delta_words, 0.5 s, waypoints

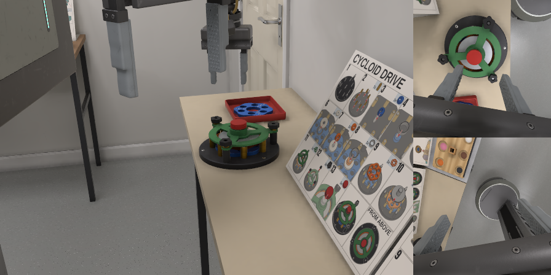R -39 134 505, 0 100 0, -74 0 -68, 110. L 36 318 1116, 1 100 0, -98 1 21, 60. Base. Camera 511, -2 38 92, 100 5 0

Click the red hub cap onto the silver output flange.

R right 0 L left 7 up 21 near 2 ccw 4 B500500500
